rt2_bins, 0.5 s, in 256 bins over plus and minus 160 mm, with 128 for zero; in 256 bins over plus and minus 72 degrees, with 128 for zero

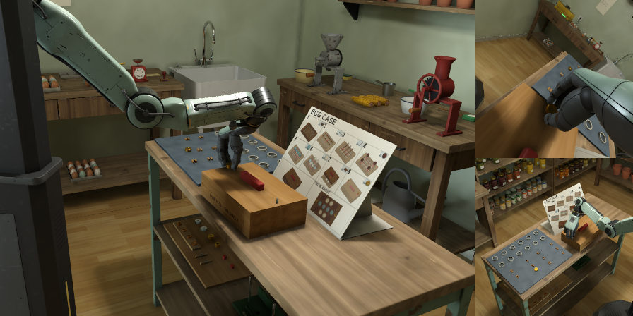R 384 -476 106, 1 0 -100, 75 66 0, 21, tips 20 35 149, 31 74 151, 8 75 150, -13 48 80. Base. Camera -1001 -586 674, 93 6 -37, 8 -100 4

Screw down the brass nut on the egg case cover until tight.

0 128 128 128 127 128 100 251 131 150 118 126 117 124 127 117 123 128 128 123 128 128 128
